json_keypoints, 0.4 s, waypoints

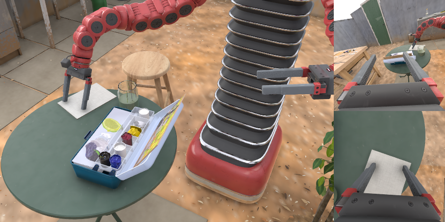R 645 -480 18, 46 -1 -89, -1 -100 0, 80. L 664 164 346, 38 -91 -13, -91 -35 -23, 80. Camera 1256 246 741, -66 -37 -65, -49 87 0
{"right": {"points": [590.5, -479.6, 124.3, 645.9, -430.5, 17.4, 644.7, -530.4, 17.6]}, "left": {"points": [618.3, 273.4, 361.7, 618.7, 146.3, 334.1, 709.7, 181.0, 357.1]}}

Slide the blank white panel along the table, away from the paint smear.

{"right": {"points": [551.9, -477.7, 120.4, 600.3, -423.8, 12.5, 608.3, -523.5, 12.6]}, "left": {"points": [618.5, 273.2, 361.6, 619.1, 146.2, 333.9, 710.0, 181.0, 357.0]}}
